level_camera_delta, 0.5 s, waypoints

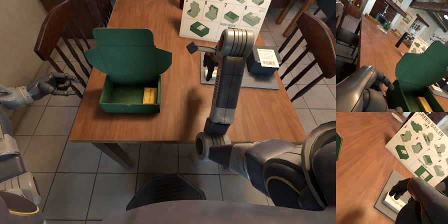R 159 458 449, 0 100 -1, 7 1 100, 61, tips 15 9 124, 23 85 126, 6 85 125, -10 40 66, -21 39 60. L -356 462 373, 95 31 0, 0 0 -100, 24, tips 15 -20 124, 15 -73 125, 7 -44 74, -10 -40 66, -22 -39 60. Base. Head -9 60. Camera 1337, 0 87 49, 100 0 0

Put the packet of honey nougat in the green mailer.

R582507567500504499499t500500500i500500500m500500500r500500500l500500500 L501500500t500500500i500500500m500500500r500500500l500500500 B500500500
